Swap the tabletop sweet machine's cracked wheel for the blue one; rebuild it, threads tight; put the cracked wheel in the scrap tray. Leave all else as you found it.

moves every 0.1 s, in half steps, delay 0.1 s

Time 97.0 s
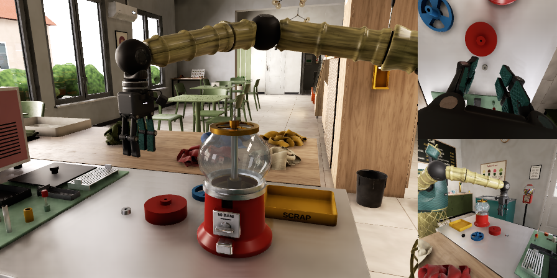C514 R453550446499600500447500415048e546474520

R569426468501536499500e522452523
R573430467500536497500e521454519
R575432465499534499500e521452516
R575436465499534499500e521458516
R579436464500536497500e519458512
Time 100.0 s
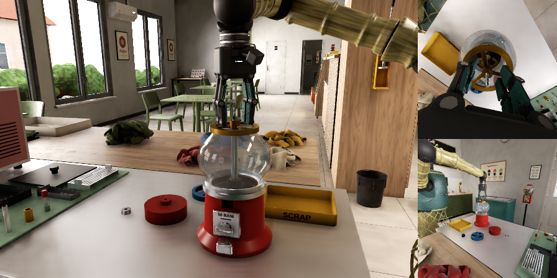C514 R512527419500600500402500478048e557449529

R500500500
hold
hold
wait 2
R500500500500500500460
hold
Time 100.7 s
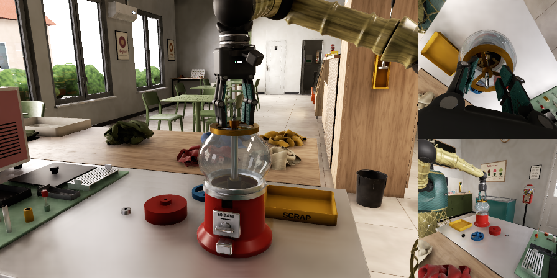C514 R512528419500600500402500478047e557449529

hold
hold
R501498499
R501486499
R501470499
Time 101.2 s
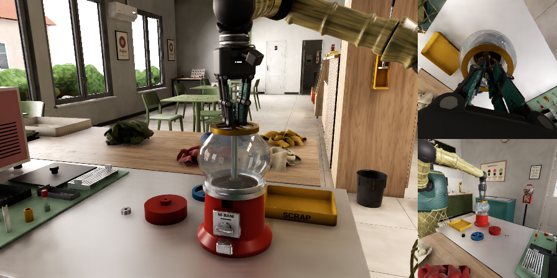C514 R512527419500600500402500478017e557449529

R501446499
R500428500e513474502
R499420499e513476502
R493424498e510476496
R473444501500502500500
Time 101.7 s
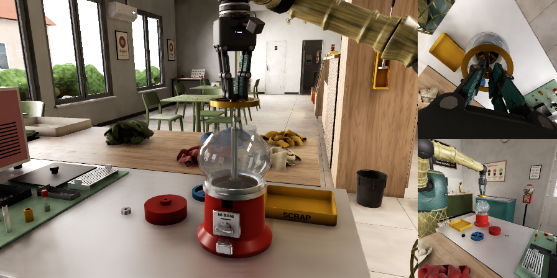C514 R512511419500600500402500478017e560444529

R450466500500504500500
R424492503500506500500
R404510506501508501500e475518468
R398524506501512501500e471526464
R398532506500516503500e471526461
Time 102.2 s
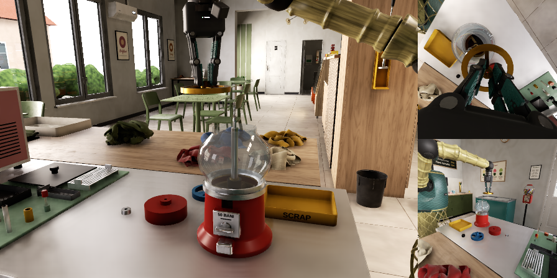C514 R494506420500600500401501483017e558443523

R401536506500518503500e471524458
R404542506500518503500e470528457
R405550504500518503500e469534455
R408556504500518503500e469540452
R414562505500518503500e470544454
